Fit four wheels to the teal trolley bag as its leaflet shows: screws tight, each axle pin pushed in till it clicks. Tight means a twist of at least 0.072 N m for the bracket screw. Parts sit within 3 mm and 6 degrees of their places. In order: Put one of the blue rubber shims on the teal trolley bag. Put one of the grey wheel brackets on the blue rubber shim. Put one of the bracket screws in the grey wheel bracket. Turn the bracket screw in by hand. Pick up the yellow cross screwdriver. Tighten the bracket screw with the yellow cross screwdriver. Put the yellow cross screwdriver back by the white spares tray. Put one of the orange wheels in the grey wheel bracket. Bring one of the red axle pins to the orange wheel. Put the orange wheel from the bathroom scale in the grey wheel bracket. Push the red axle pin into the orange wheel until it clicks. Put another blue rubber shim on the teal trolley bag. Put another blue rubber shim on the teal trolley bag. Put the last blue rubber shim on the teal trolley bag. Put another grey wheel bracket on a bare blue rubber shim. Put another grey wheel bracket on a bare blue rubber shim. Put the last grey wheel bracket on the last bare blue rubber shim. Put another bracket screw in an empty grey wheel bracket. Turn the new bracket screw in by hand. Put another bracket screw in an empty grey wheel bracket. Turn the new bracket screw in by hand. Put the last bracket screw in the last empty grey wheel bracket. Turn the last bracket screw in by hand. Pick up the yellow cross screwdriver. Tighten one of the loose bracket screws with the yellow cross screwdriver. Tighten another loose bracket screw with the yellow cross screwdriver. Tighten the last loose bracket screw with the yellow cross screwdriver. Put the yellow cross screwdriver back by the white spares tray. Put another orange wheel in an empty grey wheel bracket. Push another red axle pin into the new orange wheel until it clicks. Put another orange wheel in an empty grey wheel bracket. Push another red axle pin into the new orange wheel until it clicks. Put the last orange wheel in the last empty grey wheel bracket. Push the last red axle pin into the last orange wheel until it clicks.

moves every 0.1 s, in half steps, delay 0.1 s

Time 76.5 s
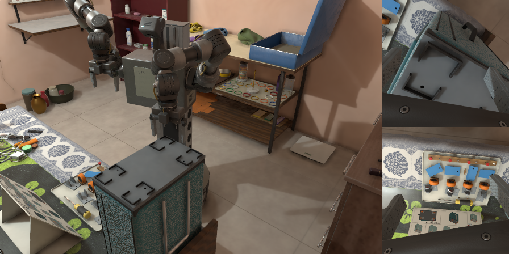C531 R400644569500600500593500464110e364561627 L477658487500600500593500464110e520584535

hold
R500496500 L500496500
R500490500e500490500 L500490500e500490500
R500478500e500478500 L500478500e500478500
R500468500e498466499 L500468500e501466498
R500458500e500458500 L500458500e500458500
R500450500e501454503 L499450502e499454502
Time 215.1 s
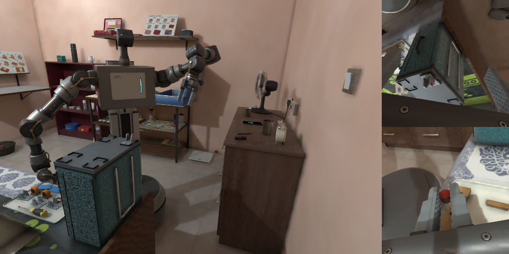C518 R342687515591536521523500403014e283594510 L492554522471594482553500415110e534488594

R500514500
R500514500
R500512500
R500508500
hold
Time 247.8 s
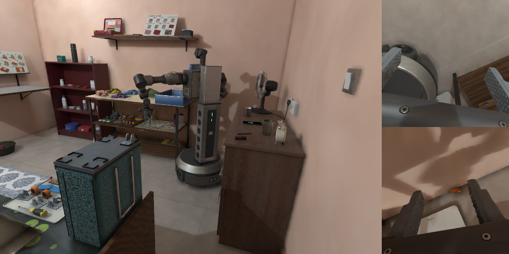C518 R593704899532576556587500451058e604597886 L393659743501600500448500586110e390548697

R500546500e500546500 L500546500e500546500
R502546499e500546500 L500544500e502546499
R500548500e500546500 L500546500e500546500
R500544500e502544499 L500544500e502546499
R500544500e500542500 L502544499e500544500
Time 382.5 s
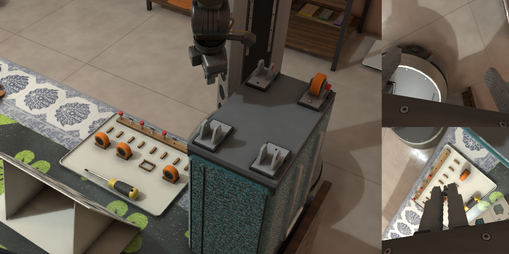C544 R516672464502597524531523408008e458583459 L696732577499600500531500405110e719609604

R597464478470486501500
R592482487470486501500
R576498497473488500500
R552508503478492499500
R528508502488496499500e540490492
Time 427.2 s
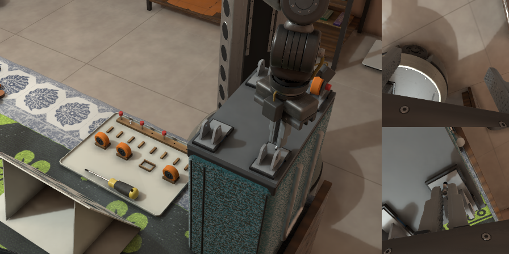C544 R541670406499600499565500424008e501578449 L696732577499600500531500405110e719609604

R500518500
R499518502
R499514502
hold
R500500500
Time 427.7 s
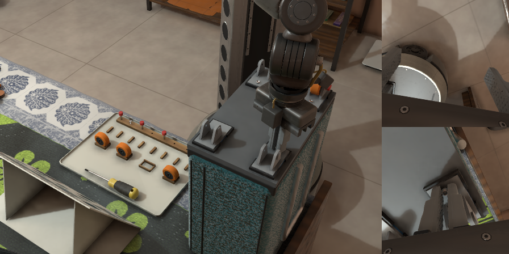C544 R541674406499600499565500424008e501580448 L696732577499600500531500405110e719609604

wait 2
R500500500
R500502500
R500504500
R500502500500506500500
R500500500500542500500
R499502502500584497500
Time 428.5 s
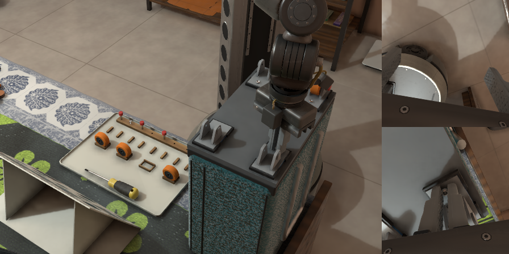C544 R541674406499600499561500421008e501581448 L696732577499600500531500405110e719609604

R499502502500606497500
R499500502498612499500
R499500502500612500500
R498500503498614499500
R498500503498614499500e491510499
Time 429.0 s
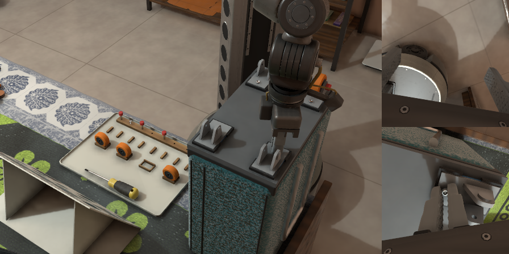C544 R541674406499600499464499407008e498587447 L696732577499600500531500405110e719609604

R498500503500612497500e497498500
R498500503501612498500
R498500503500612500500e500500500
R498500503500612500500e502496501
R498500503500612500500e503492502
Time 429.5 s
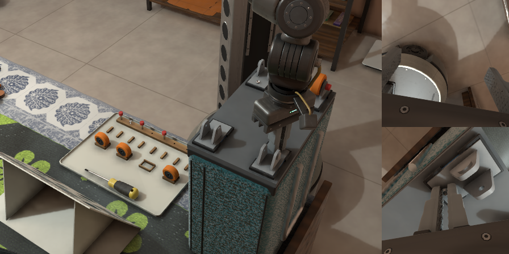C544 R541674407500600499403499477008e497587447 L696732577499600500531500405110e719609605

R498500503500612500500
R499500504500612500500e503500500
R500500503500614500500e500502500
R500500503500612500500e506492502
R499500502501612498500
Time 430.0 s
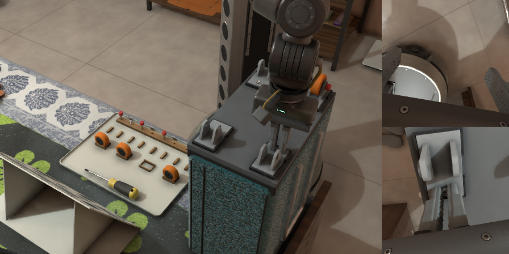C544 R541674406499600498427501569008e498587447 L696732577499600500531500405110e719609604

R499500502501612498500e502496501
R498500503500612497500
R500500503500612500500e502498501
R500500503500612500500e504498501
R500500503500612500500e509492501
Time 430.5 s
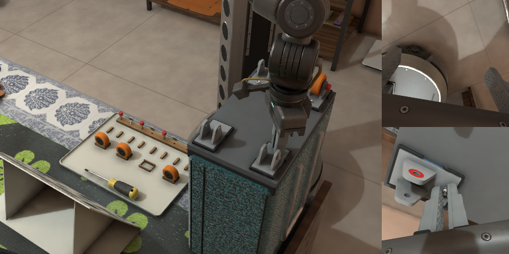C544 R542674406499600498507502600008e498587447 L696732577499600500531500405110e719609605

R499500502501610498500
R499500502501612498500e500502500
R499500502500614497500e498504499
R499500502498612499500e502494501
R499500502501610498500
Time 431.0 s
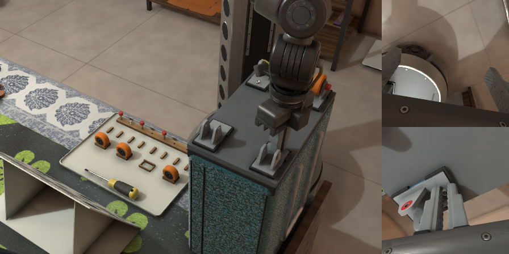C544 R541674406499600498591502541008e498587447 L696732577499600500531500405110e719609605

R499500502501604498500
R500500503500570500500
hold
hold
hold
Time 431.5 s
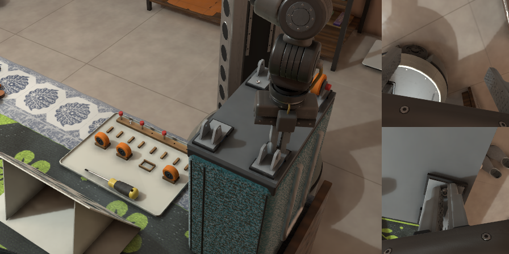C544 R541674406499600499600501492008e498589446 L696732577499600500531500405110e719609605

R500500503501454498510
R500500503500408500505e505478503
R500500503502384501500
R500498500502382501500
R498500499502384501500
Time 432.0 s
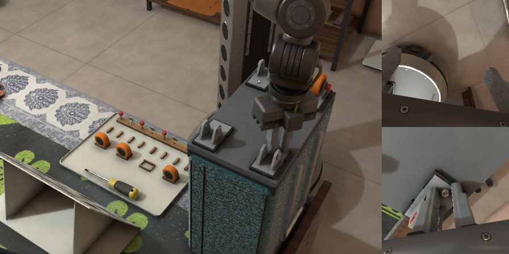C544 R541674406499600499587501550013e499585447 L696732577499600500531500405110e719609605

R498500499502382501500
R500500500502382501500
R500498500499384502500e503490502
R500498500499384502500
R500500500500384500500e496502499
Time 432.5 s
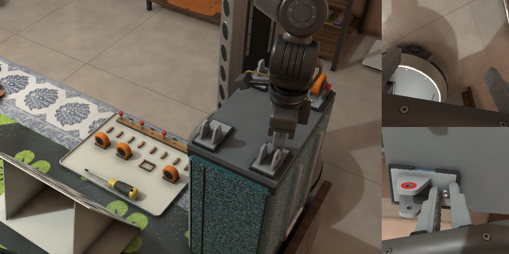C544 R541674406499600498493502600013e500582448 L696732577499600500531500405110e719609605

R500500500502382501500e498504499
R497502500502382501500e497508498
R500500500500382503500e500502500
R499500502500384503500
R500498500502382501500e500500500
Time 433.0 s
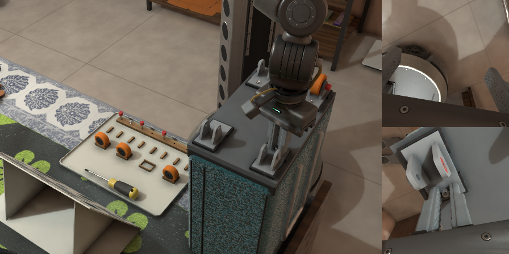C544 R541674406499600499416500555013e500582448 L696732577499600500531500405110e719609605

R500498500500382500500
R498500499500382500500e496504499
R497500500502384501500e498504499
R500500500502382501500
R500500500502382501500e500500500
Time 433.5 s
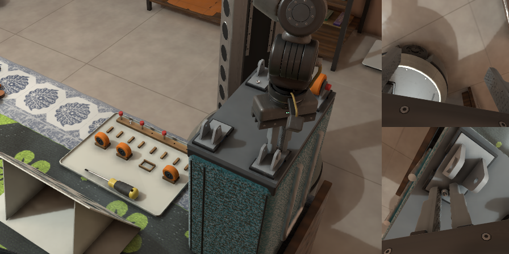C544 R541674406500600499409499458013e500582448 L696732577499600500531500405110e719609604

R500500500499382502500
R500500500500384500500e498504499
R500500500502384501500e498506499
R497502500502382501500
R498500499502382501500e500500500
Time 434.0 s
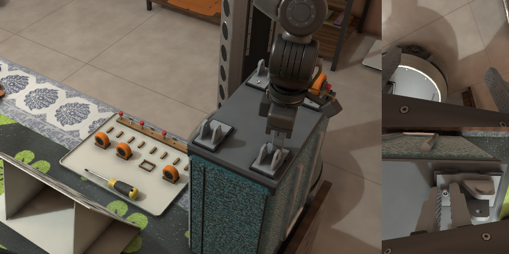C544 R541674406499600499489499401013e500582448 L696732577499600500531500405110e719609605

R500498500502384501500
R500500500500384500500
R499500502499390502500
R499500502500428500500
R502498501500470500500
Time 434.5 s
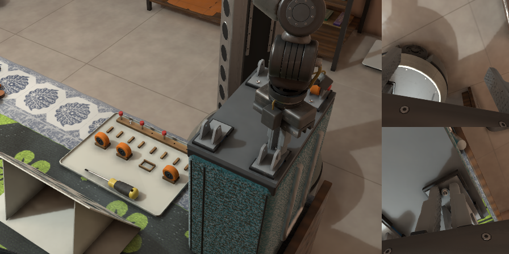C544 R541674406499600499579500438013e501579449 L696732577499600500531500405110e719609604

hold
R500500500
hold
R500500500500526500487
R500500500500568500500
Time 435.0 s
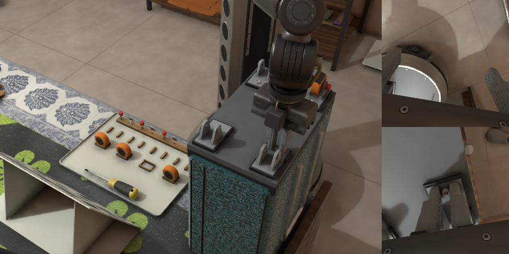C544 R541674406499600499573500431009e501579448 L696732577499600500531500405110e719609604

R500500500500602500500
R499500502500616497500
R499500502500616497500
R497500500498618499500
R497500500500616500500
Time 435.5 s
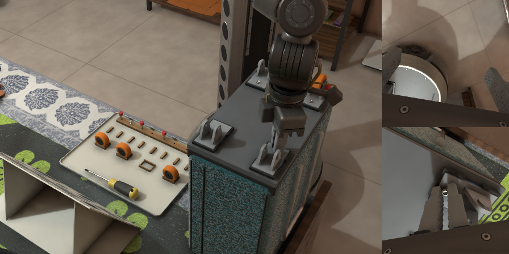C544 R541674406499600499492499400008e499585447 L696732577499600500531500405110e719609604

R498500499498616499500e497510498
R498500499498616499500
R498500499498616499500e502496501
R498500499498616499500e502496501
R498500499498616499500e502494501
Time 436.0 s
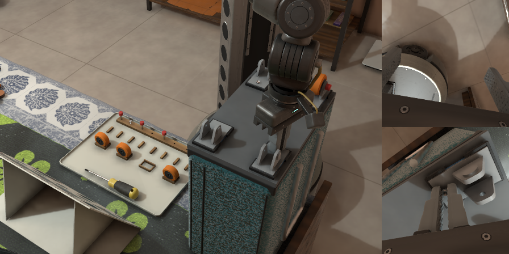C544 R541674406499600499407499464008e498587447 L696732577499600500531500405110e719609605

R498500499498616499500
R498500499498616499500e500500500
R498500499498616499500e502494501
R498500499500616500500
R497500500500618500500e499498502
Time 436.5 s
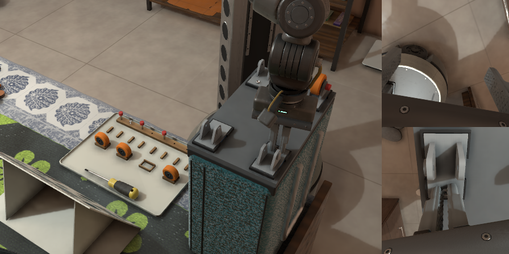C544 R541674406499600499420500560008e498587447 L697732577499600500531500405110e719609604

R497500500500618497500e500498500
R497500500498616499500e502494501
R497500500500616500500
R497500500500616500500e504496501
R497500500498616499500e502494501
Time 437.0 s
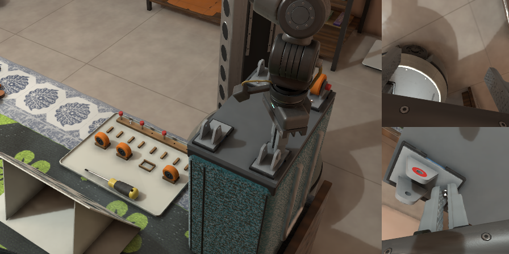C544 R541674406499600499509501600008e498587446 L696732577499600500531500405110e719609605

R497500500498616499500e503498500
R497500500498618499500e501504498
R497500500501616498500e500500500
R497500500501616498500e502496501
R497500500500616500500e499498502
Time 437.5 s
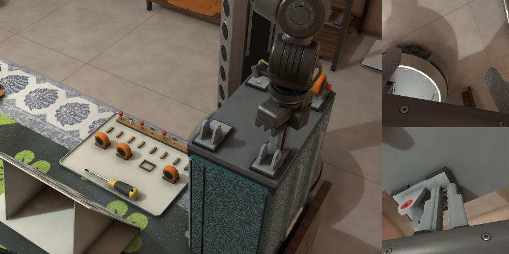C544 R541674406499600499590501544008e498587447 L697732577499600500531500405110e719609605

R497500500498616499500
R497500500498592499500
R497500500500550500500
hold
hold
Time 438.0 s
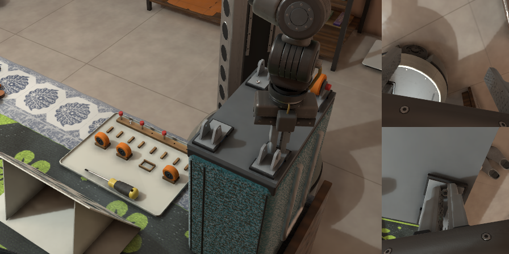C544 R541674406499600499600501493008e498589446 L697732577499600500531500405110e719609605

hold
R497500500500454500510
R497500500502408501505e507478505
R497500500500384503500
R497500500500380503500
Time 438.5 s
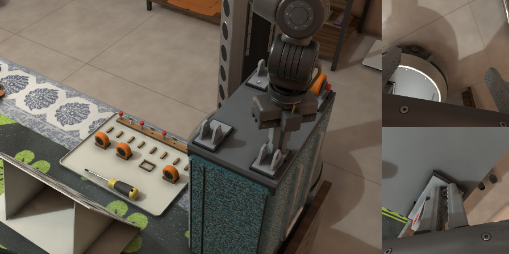C544 R541674406499600499591501541013e498586447 L696732577499600500531500405110e719609605

R502498501502380501500
R500500500502380501500
R500498500499384502500
R500500500499384502500e502494501
R500500500502382501500
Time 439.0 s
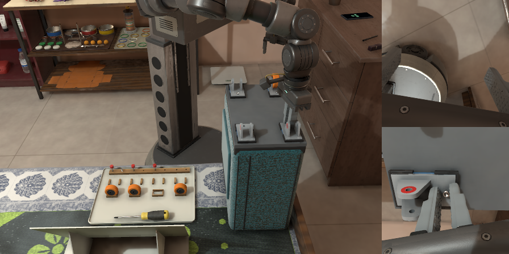C538 R565656453500600498457502590013e508564466 L604714681499600500577500437110e608591716

R500500500501384502500e500500500
R500498500501384502500e497500499
R500500500500384500500e497504497
R500500500500382500500e499502498
R498500501498384501500
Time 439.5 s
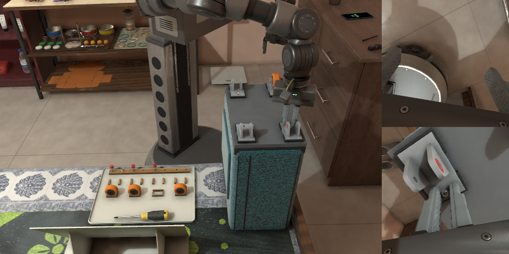C538 R565656453500600499400500500013e508565466 L604714681499600500578500437110e608591716

R500500500499384503500e500502500
R500500500499384503500
R500500500501384502500e499504498
R500498500501382502500e497502499
R500500500501382502500
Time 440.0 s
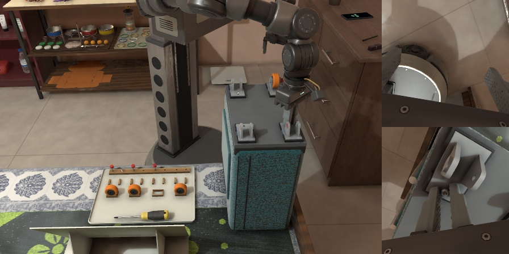C538 R565656453500600499439499421013e508565466 L604714681499600500578500437110e608591716

R499500498501384502500e500502500
R500498500500384500500
R498502501500382500500e498504496
R498500501501384502500e499504498
R499500498501384502500
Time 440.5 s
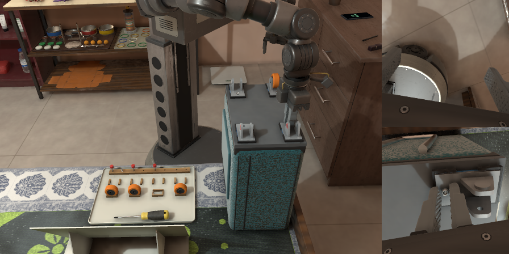C538 R565656453500600499545499411013e508565466 L604714681499600500578500437110e608591716

R500500500501382502500e500502500
R500500500498382501500
R500500500500382500500
R500498500501392502500
R498500501501428502500
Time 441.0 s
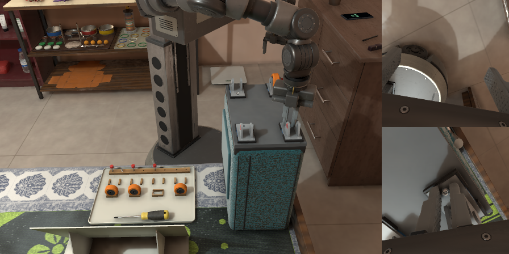C538 R565656453500600499598500480013e509562467 L604714681499600500578500437110e608591716

R500500500
hold
R500500500500500500500
hold
R500500500500524500487
R500500500499568498500
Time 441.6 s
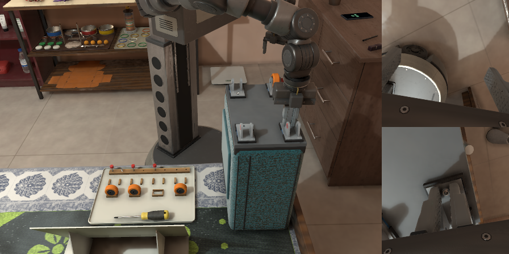C538 R565656453500600499599500488013e509562467 L604714681499600500578500437110e608591716

R500500500499604498500
R497500499499616498500
R497500499499616498500
R498500501501616497500
R500500500501616497500
